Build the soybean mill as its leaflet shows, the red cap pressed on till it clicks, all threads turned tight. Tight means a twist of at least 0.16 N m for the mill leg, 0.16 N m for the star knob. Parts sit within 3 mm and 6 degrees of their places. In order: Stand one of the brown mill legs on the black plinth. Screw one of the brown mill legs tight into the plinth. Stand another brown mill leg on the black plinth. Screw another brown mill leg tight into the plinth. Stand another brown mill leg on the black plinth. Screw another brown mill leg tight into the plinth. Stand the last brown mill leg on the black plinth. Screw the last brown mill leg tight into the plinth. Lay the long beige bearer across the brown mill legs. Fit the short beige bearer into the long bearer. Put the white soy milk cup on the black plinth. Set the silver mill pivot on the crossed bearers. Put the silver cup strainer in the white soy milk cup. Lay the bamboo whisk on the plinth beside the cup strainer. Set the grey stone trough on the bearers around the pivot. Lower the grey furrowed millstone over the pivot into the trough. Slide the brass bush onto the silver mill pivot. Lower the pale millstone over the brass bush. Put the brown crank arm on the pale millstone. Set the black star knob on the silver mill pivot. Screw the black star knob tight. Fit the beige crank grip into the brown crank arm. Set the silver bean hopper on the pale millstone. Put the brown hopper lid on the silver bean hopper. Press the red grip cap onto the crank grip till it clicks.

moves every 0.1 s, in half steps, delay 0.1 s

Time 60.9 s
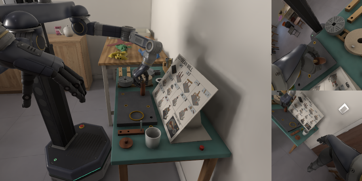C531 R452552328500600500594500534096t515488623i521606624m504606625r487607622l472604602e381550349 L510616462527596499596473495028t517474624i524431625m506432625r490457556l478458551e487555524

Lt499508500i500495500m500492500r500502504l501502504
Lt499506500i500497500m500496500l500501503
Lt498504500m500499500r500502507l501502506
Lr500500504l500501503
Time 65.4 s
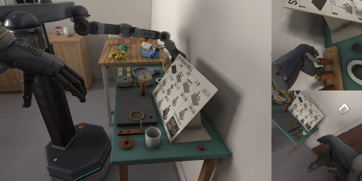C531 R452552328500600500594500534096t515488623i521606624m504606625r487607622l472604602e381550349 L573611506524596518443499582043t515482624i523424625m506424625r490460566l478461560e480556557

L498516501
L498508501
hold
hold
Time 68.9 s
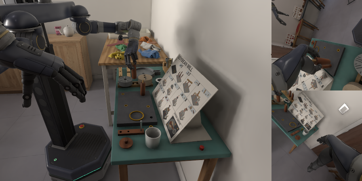C531 R452552328500600500594500534096t515488623i521606624m504606625r487607622l472604602e381550349 L496591472528595486546499589023t515472624i524434625m506434625r490458556l478459551e470555572

L441554476500524500500
L464554487498514501500
L481548495498508501500e496524495
L491534500
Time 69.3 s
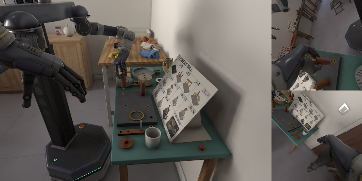C531 R452552328500600500594500534096t515488623i521606624m504606625r487607622l472604602e381550349 L480603465524595481564500577023t515472624i524434625m506434625r490458556l478459551e471563567

L496522502
L499512503
L499504503
hold
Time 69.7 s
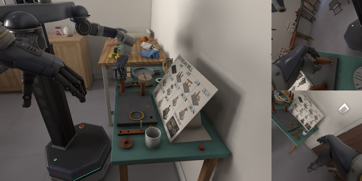C531 R452552328500600500594500534096t515488623i521606624m504606625r487607622l472604602e381550349 L479610464523595480566500575023t515472624i524434625m506434625r490458556l478459551e471566567

L499500503
hold
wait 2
L501506502502500504500
L502512504503500507500
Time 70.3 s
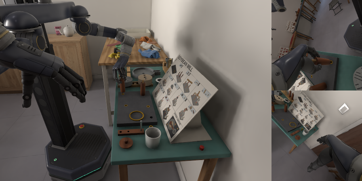C531 R452552328500600500594500534096t515488623i521606624m504606625r487607622l472604602e381550349 L479611465523595480566500575023t515472624i524434625m506434625r490458556l478459551e471566567

L501510502502500505500
L499508503
L499506503
L499506503
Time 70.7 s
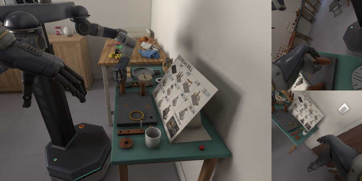C531 R452552328500600500594500534096t515488623i521606624m504606625r487607622l472604602e381550349 L479613465520596481566501575023t515472624i524434625m506434625r490458556l478459551e471567566

hold
hold
hold
L499500503500520500500
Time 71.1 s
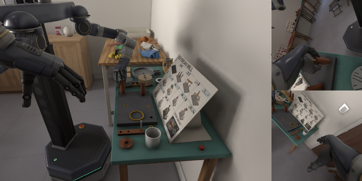C531 R452552328500600500594500534096t515488623i521606624m504606625r487607622l472604602e381550349 L479614465520596481566501575023t515472624i524434625m506434625r490458556l478459551e471567566

L502502504500544500500
L503502503500570500500e534494448
L503502503502590499500
L505502502502600499500t502485496r499499499e549478407
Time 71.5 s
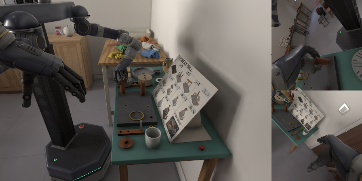C531 R452552328500600500594500534096t515488623i521606624m504606625r487607622l472604602e381550349 L479614465511596475590501543023t515472624i524434625m506434625r490458556l478459551e475567560

L504502500500604500500
L504502500500604500500e538470392
L504502500500604500500
L504502498502604499500e522452390
